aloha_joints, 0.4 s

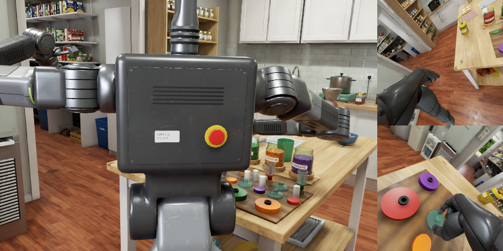R joints 51 58 -72 103 71 -42 -6, 448 -211 35, 0 0 -100, 67 74 0, 17, tips 15 24 124, 15 69 126, 6 44 74, -10 40 66, -22 39 60. L joints 86 84 -65 116 87 -74 19, 410 363 320, 0 0 -100, -97 25 0, 96, tips 15 12 123, 21 -106 124, 4 -106 125, -13 -107 122, -28 -104 102. Torso joints 386. Base. Camera -704 87 480, 97 -14 -21, -14 -99 3
[1.509, 1.459, -1.133, 2.030, 1.522, -1.296, 0.333, 1.00, 0.015, 0.012, 0.123, 0.021, -0.106, 0.124, 0.004, -0.106, 0.125, -0.013, -0.107, 0.122, -0.028, -0.104, 0.102, 0.892, 1.013, -1.252, 1.796, 1.239, -0.741, -0.107, 0.18, 0.015, 0.024, 0.124, 0.015, 0.069, 0.126, 0.006, 0.044, 0.074, -0.010, 0.040, 0.066, -0.022, 0.039, 0.060, 0.386, 0.000, 0.000, 0.000]

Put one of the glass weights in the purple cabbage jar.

[1.509, 1.459, -1.133, 2.030, 1.522, -1.296, 0.333, 1.00, 0.015, 0.012, 0.123, 0.021, -0.106, 0.124, 0.004, -0.106, 0.125, -0.013, -0.107, 0.122, -0.028, -0.104, 0.102, 0.901, 1.013, -1.250, 1.805, 1.232, -0.761, -0.094, 0.11, 0.016, 0.028, 0.124, 0.015, 0.064, 0.126, 0.006, 0.044, 0.075, -0.010, 0.040, 0.065, -0.021, 0.039, 0.060, 0.386, 0.000, 0.000, 0.000]
